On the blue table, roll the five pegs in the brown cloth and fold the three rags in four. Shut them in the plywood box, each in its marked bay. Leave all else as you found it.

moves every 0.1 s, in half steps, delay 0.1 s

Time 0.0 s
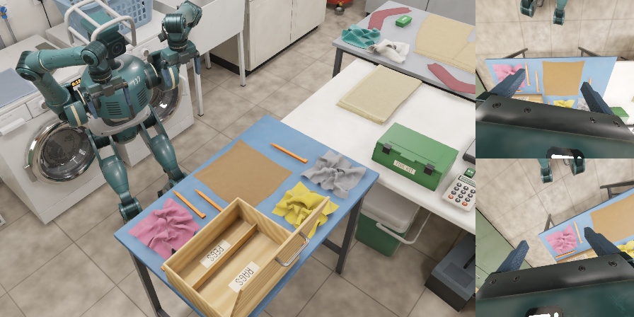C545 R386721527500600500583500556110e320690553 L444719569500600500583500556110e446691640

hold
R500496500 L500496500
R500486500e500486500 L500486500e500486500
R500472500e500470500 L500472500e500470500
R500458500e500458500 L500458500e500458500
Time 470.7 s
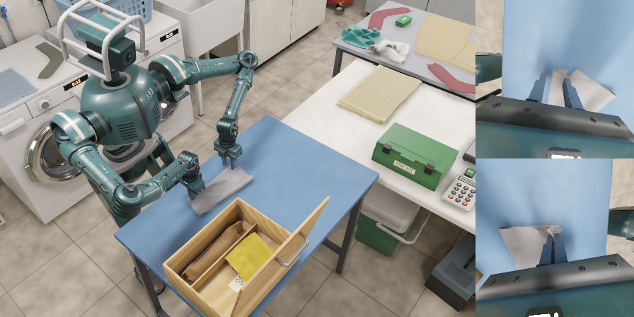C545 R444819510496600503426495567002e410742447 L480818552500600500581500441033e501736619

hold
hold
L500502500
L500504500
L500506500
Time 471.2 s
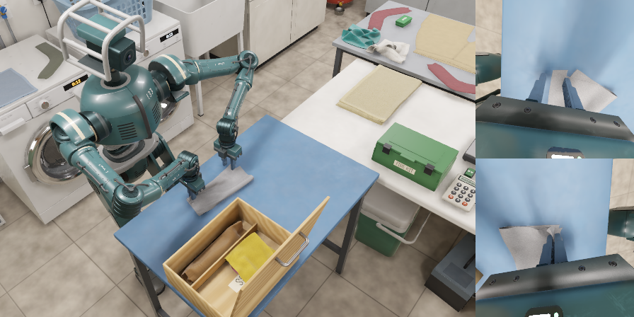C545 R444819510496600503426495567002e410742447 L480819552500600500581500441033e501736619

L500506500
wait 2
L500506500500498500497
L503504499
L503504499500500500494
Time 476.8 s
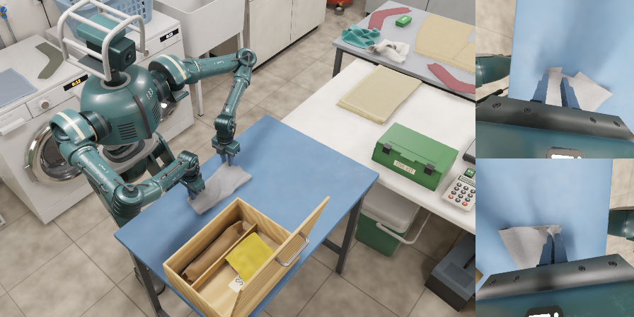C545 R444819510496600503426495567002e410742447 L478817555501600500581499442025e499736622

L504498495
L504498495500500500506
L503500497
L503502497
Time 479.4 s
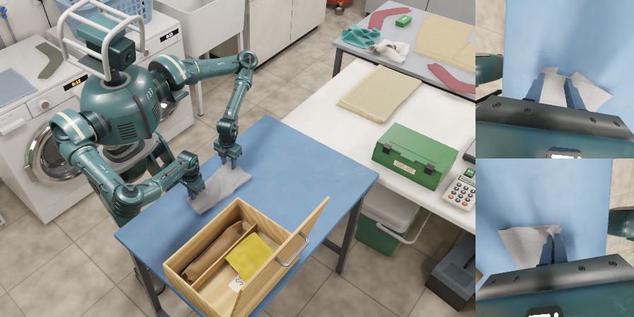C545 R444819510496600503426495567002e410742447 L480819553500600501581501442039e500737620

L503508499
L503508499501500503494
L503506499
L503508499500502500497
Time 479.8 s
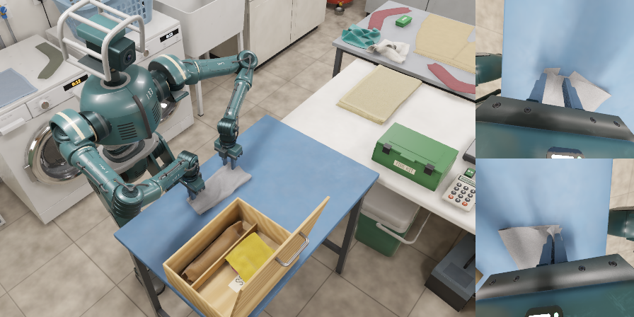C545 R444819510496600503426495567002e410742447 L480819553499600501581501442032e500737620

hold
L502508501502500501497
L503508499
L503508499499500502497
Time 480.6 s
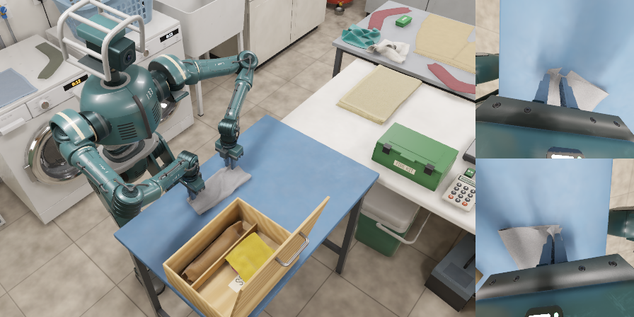C545 R444819510496600503426495567002e410742447 L481819552500600501581501442020e500737619

hold
L504508499499500502497
L504508499
L504506499500500500497
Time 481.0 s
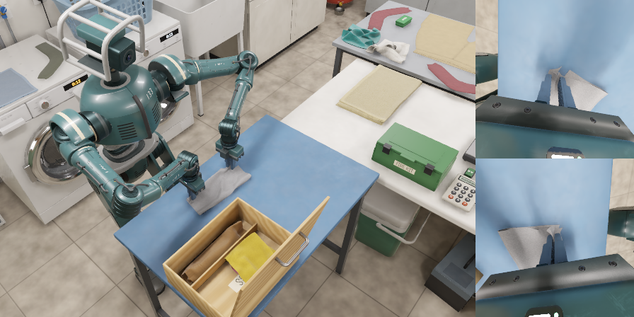C545 R444819510496600503426495567002e410742447 L481819552499600500581501442015e501737619

L504508499
L504508499502500501497
L504508499
L504508499500500500495
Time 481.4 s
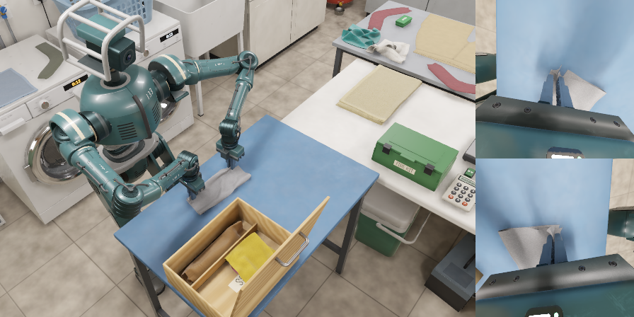C545 R444819510496600503426495567002e410742447 L482819552499600501581501441008e501737619

L504508499500500500500
L502508501
hold
hold
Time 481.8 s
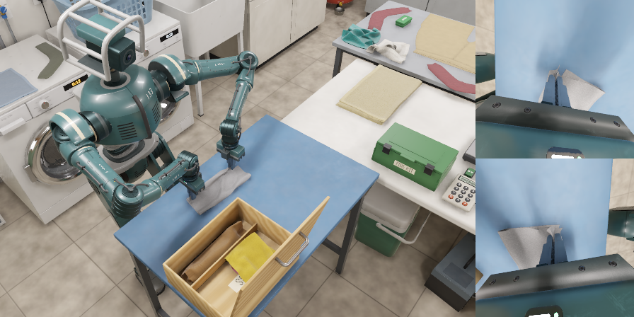C545 R444819510496600503426495567002e410742447 L482819551499600501581501441003e501737618

L502508501500500500490
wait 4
R503494499 L502500501500502500500
R503482497499500497500 L504492499500504500500
R506466496497500497500 L505478498501508498500
R508452494496498494500 L506462496499512497500
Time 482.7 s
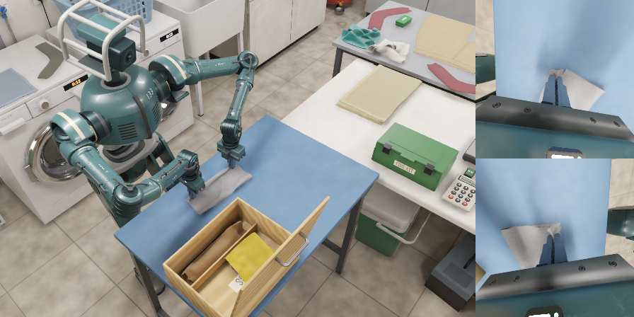C545 R445816510497600503426496567002e410741446 L483818551499600501580501440002e501737619

R513442494 L510454495499512497500
R515442493495500496500 L514452496499510497500
R519442494495500496500 L518452496499506497500
R522442497 L520452496497502497500
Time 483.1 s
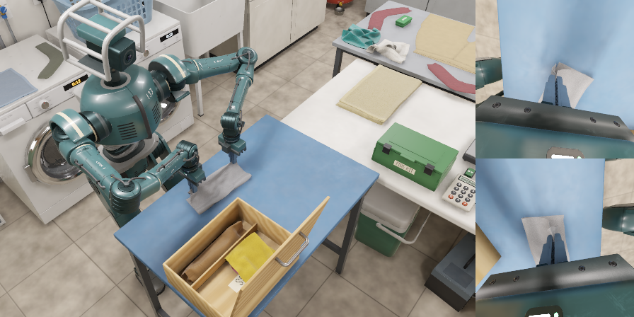C545 R448805508500600500425501567002e410734445 L485808550501600500575499434002e500734621

R523442495497500497500 L521452494497500497500
R525442496498500495500 L522452497497500497500
R525444496498500495500e505462504 L523452495497500497500e494492511
R525444496497500497500 L523452495497500497500e496486511
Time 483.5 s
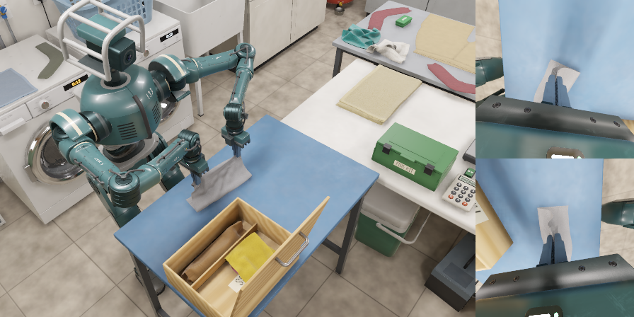C545 R453792508503600498425504566002e411728446 L490798549503600498575496434002e499731623

R527444496495500496500 L527452496497500497500e496484507
R528446497495500496500 L530452498496500494500e494484511
R535450497496500494500 L534454499496500494500e494488513
R539454496496500494500 L539456498496500494500e495490513
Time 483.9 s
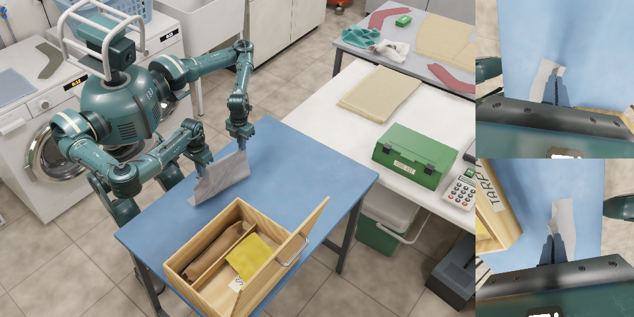C545 R458781507506600495426508566002e412720448 L495788549506600495575492434002e498728626

R541456497494500494500 L543456498496500494500e492492510
R542454500494500494500 L543456498494500494500e492492510
R542454500494500494500 L543456498494500494500e494490506
R545452498494500492500 L544456500494500492500
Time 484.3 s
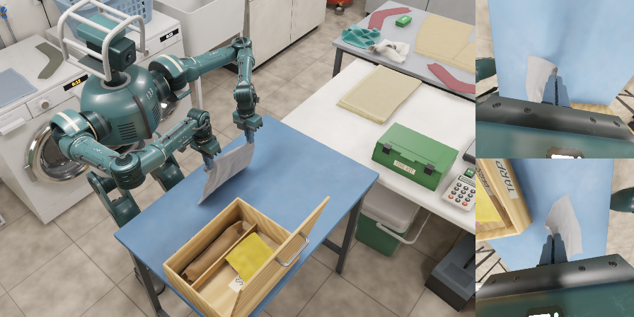C545 R467771507510599491426513566002e415715452 L504779548510599491574487434002e496726628

R545454498494500492500 L544456500494500492500
R544456496494500494500 L545458498494500494500
R545460492494500494500 L548462491494500494500
R549468487492500491500 L549468485494500492500
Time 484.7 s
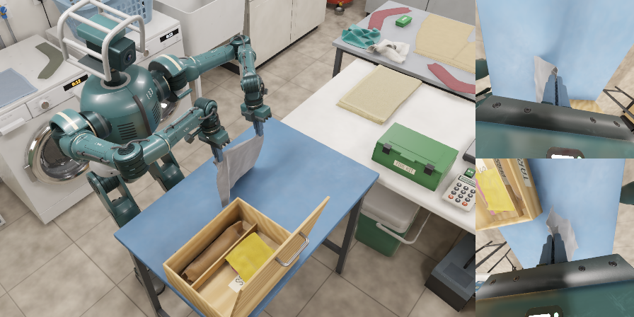C545 R476762506514598487427519565002e418710457 L513770548514598487574481435002e495724629

R554476478491500489500 L554474478493500489500
R556480473491500489500 L555480474491500489500
R557482471491500490500 L556484473491500490500
R557484471491500490500 L556484473491500490500
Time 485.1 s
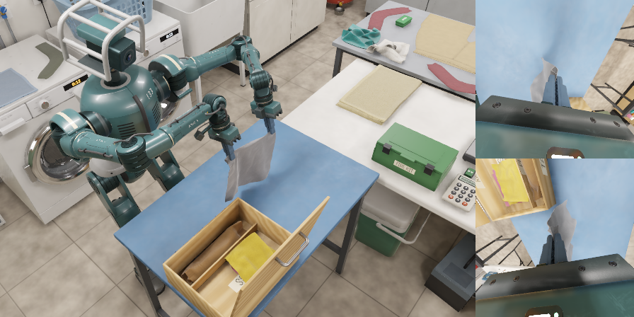C545 R487757502521596482429528564002e420707461 L524765543521596482572473436002e497723626

R555486470491500489500e508490520 L557486471491500489500
R551490467491500489500 L553490467491500489500
R548496464491500489500 L550498464491500489500
R544504464492500491500 L544504464491500490500
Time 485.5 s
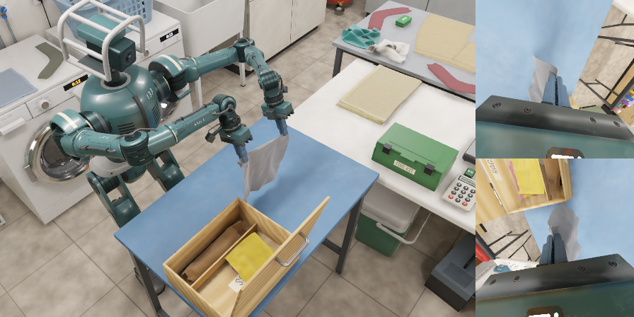C545 R498754495527593476431536562002e422706465 L536762537527593476570464438002e500723622

R533504471494500494500 L533506471494500494500e508496484
R521504482496500494500 L521504482496500494500
R510502491
L503500499
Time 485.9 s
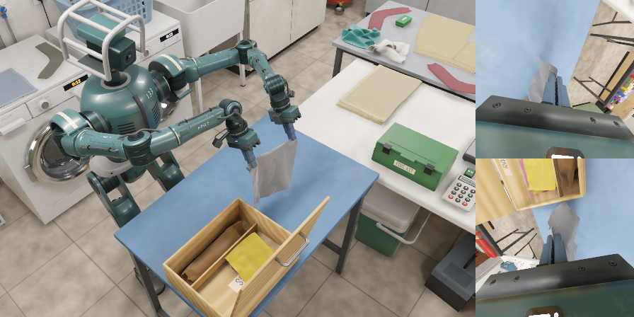C545 R505755490532591472432542561002e423707467 L542763532532591472568458440002e502723618

hold
hold
hold
hold
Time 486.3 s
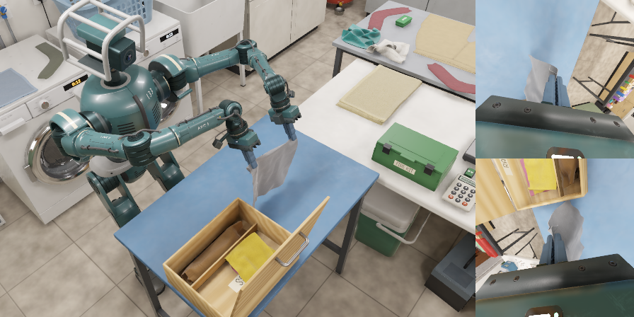C545 R505755490532591472433542561002e423707467 L542763532532591472568458440002e502723618

hold
hold
hold
hold
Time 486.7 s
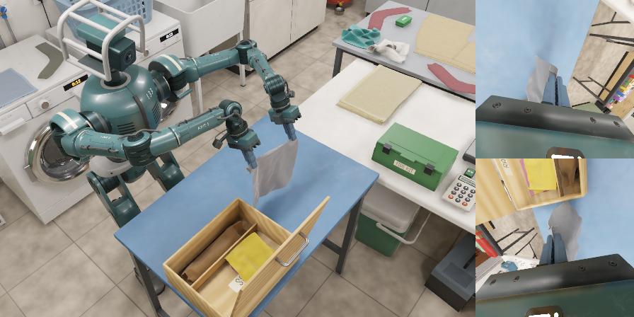C545 R505755490532591472433542561002e423707467 L542763532532591472568458440002e502723618

hold
hold
hold
hold
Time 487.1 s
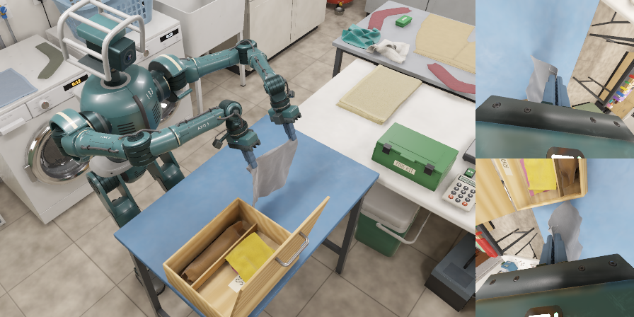C545 R505755490532591472433542561002e423707467 L542763532532591472568458440002e502723618

hold
hold
hold
hold
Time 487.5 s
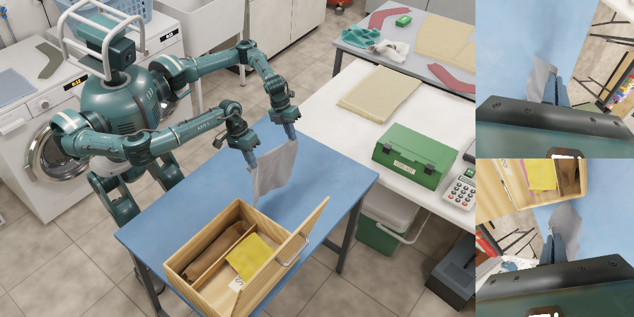C545 R505755490532591472433542561002e423707467 L542763532532591472568458440002e502723618

hold
hold
hold
hold
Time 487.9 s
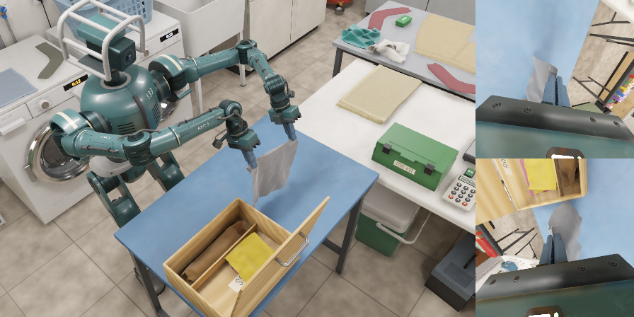C545 R505755490532591472433542561002e423707467 L542763532532591472568458440002e502723618

hold
hold
hold
hold
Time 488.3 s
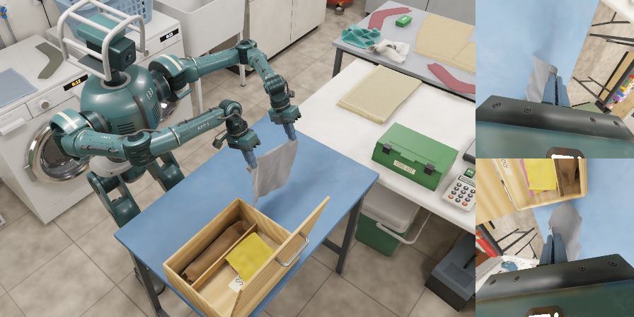C545 R505755490532591472433542561002e423707467 L542763532532591472568458440002e502723618

hold
R502502501 L502496501
R502508501499500502500 L502494501499500502500
R503516503 L504490501501500503500
R503522503 L504492501
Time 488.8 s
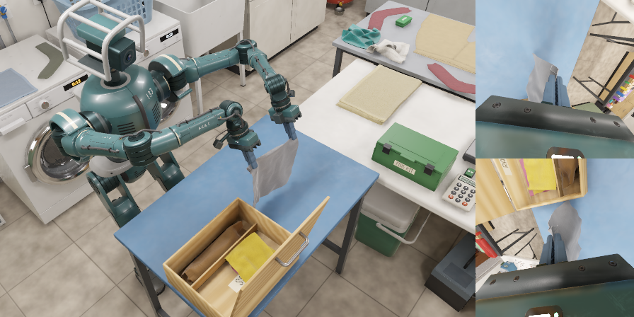C545 R505756490531591472432542561002e423708467 L542763532531591472568459440002e502723618

R504526501 L502500501
R502528501501500503500 L500512500
R502528501 L500520500
R500526500 L500522500
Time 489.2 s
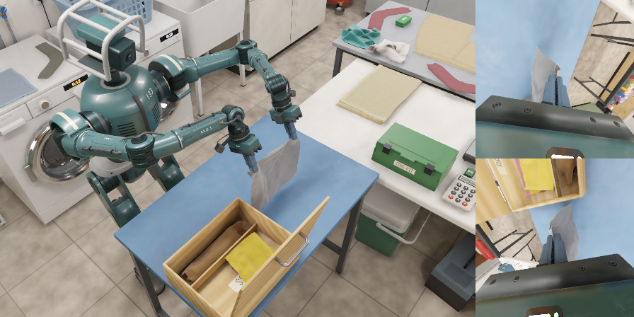C545 R506762491530591473432540561002e424711468 L543763532531591473568459439002e502723618

R500518500 L500518500
R500512500 L500512500
L500504500499502502500
L500502500
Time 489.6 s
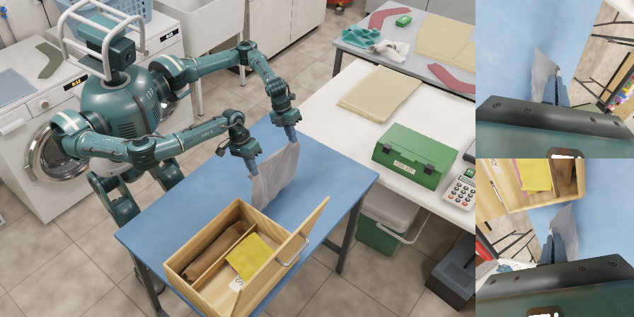C545 R506765490530592473432540561002e424713467 L543767532531591473568459439002e502724618

L500500500500500500500
hold
hold
R497504503 L497504503
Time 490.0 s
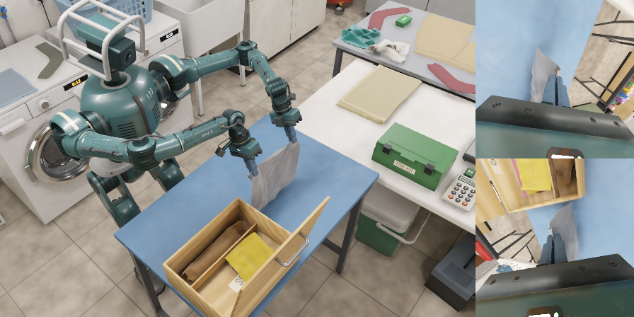C545 R506765491530592473432540561002e425713467 L543767532530591473568460439002e502724618

R492508506 L494508506
R485516512 L487514513502500501500
R480522516502500501500e496500492 L482520517503500503500
R476522521503500503500 L475522523503500503500
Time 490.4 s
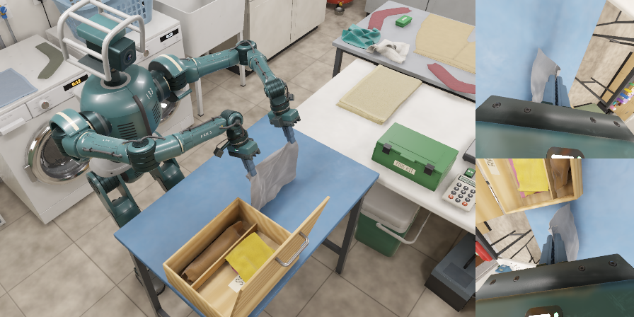C545 R504768492530592473432540561002e424714467 L541769534530592473568460439002e501724619

R473520524505500504500 L472520526503500503500
R472518526505500504500 L472518526505500504500
R472520526505500504500 L472520526504500506500
R473522524504500506500 L473522524504500506500
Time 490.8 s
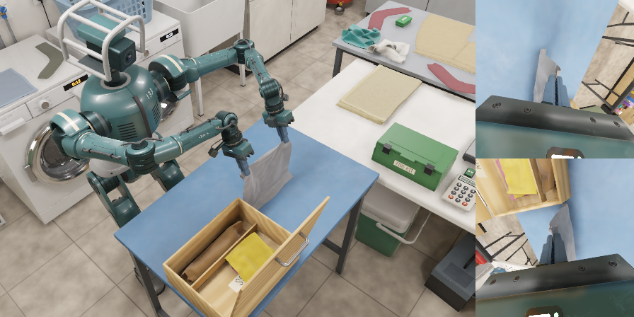C545 R498772497528593476431537562002e423714465 L535773539527593476569464438002e499725624

R473526524504500506500 L473524524504500506500
R473528523504500506500 L473526523505500504500
R476528521504500506500 L476528521505500504500
R478528522504500506500 L478530520504500506500
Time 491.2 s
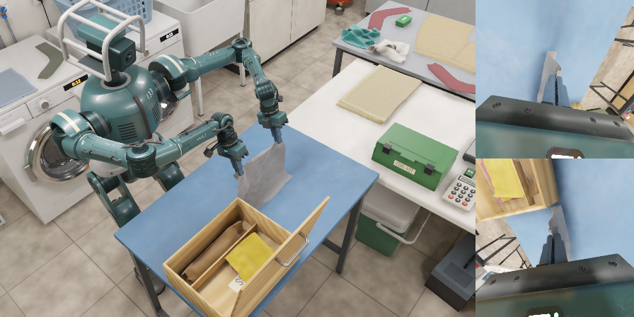C545 R492777502524595479429532563002e423717464 L529778544524595479571468437002e496726628

R478530522504500506500 L478530520504500506500
R476532519506500506500 L478530522504500506500
R476532519506500506500 L478530522506500506500
R476532519506500506500e502512501 L478530522506500506500
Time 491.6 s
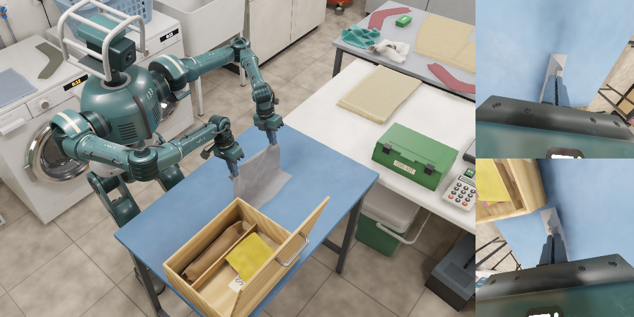C545 R487784507520596482428527564002e424720464 L525784548520596482572473436002e495727630

R478530522504498506500 L476530519506500506500
R478530522506500506500 L476532521506500506500
R478532522506500506500 L476532521506500508500
R476532521508500509500 L478530522506500508500
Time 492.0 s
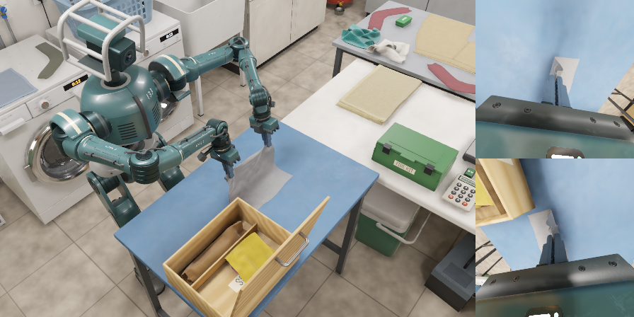C545 R483790511516598486427521565002e424723464 L520791553516598486573479435002e493728632

R476530521508500509500 L478528520508500509500
R476530521508500509500 L476530519508500507500
R478530520506500506500 L476530521508500507500
R476532521508500507500 L475530523508500509500
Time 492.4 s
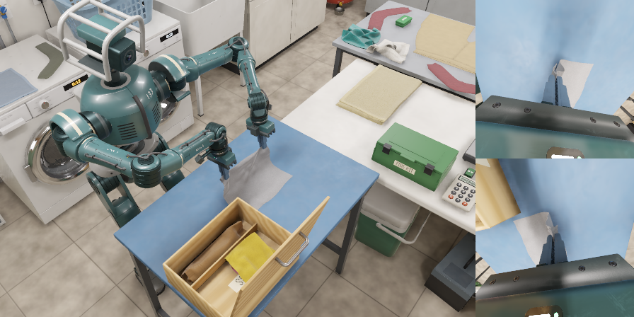C545 R478796515510599491426513566002e424728464 L515797557510599491574487434002e492729633

R476530521508500509500 L476530521508500509500
R476530521508500509500 L476530521508500509500
R478530522509500510500 L478530522509500510500
R475530523511500512500 L475528523511500512500
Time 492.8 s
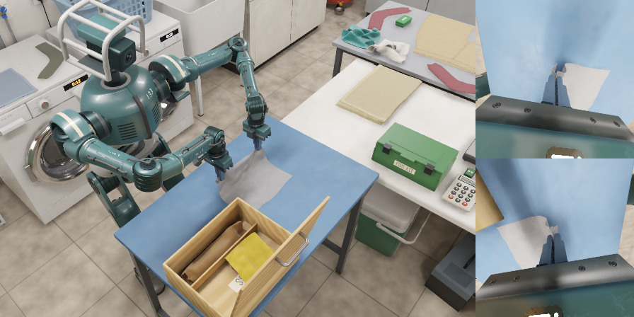C545 R473803520504600496425506566002e424733464 L510803562504600497575495434002e492730634

R475530523513500513500 L475528523513500513500
R475528523513500513500e499522504 L475528523512500515500
R475528523514500515500 L475528523512500515500
R476528521513500513500 L475528523511500512500
